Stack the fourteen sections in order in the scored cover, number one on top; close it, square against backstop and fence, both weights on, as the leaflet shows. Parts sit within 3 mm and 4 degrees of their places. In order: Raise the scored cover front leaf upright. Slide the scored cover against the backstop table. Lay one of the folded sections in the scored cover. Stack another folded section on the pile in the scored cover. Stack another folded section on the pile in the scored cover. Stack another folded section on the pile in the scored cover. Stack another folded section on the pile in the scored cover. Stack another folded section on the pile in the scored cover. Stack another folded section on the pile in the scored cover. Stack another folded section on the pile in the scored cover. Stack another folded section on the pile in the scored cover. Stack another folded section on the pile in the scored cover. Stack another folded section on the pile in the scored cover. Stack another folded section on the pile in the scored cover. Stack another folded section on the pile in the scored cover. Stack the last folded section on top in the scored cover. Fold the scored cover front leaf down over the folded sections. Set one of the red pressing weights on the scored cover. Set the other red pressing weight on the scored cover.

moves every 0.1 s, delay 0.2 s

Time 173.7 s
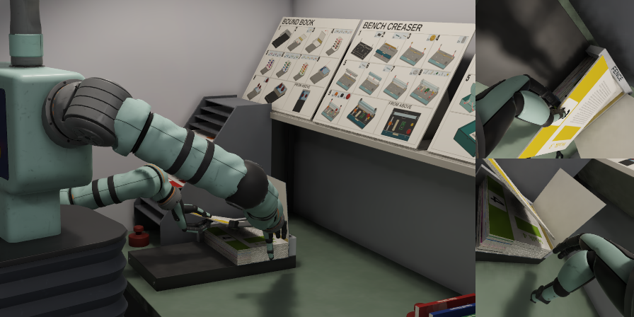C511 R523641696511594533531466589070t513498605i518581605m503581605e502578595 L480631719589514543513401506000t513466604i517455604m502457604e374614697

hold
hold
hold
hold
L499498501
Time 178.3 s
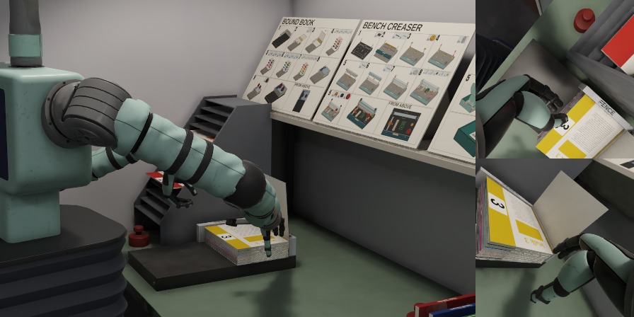C511 R523640696512594533531465589070t513498605i518581605m503581605e502578594 L465616734574553542552416515012t513473604i518449606m503449605e379600719

L482470528e487488516
L486473533499500499500e492485517
L490475537497500500500e496483518
L493478541495500501500e501480518
L495480543493499501500e505479517
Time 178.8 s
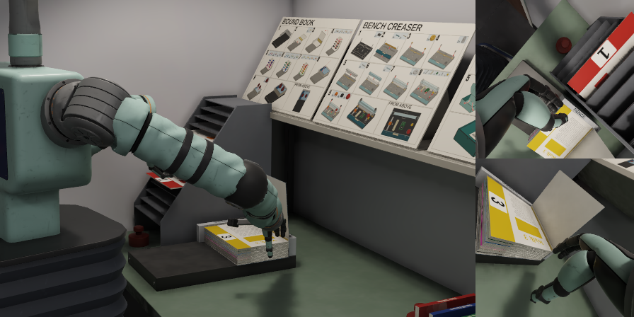C511 R523640696511594533530466589070t513498605i518581605m503581605e503578594 L455600750577547544548413511012t513473604i518449606m503449605e372593728

L495481542493499501500e507478515
L496482540495499501500e509479513
L498485536496499501500e512482510
L499490531497500501500
L501494526498500501500
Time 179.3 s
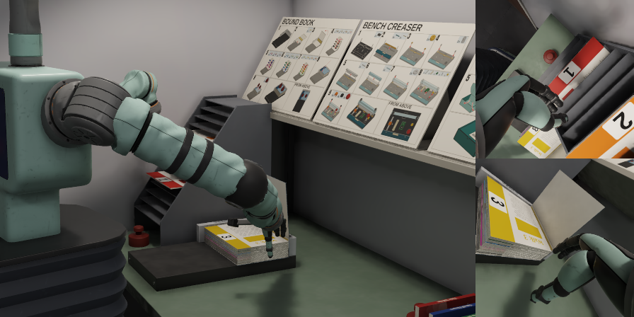C511 R523640696511594532530466589070t513498605i518581605m503581605e502578594 L453591774575554538550416522012t513473604i518449606m503449605e376582736

L503497520
L502498510
hold
hold
hold
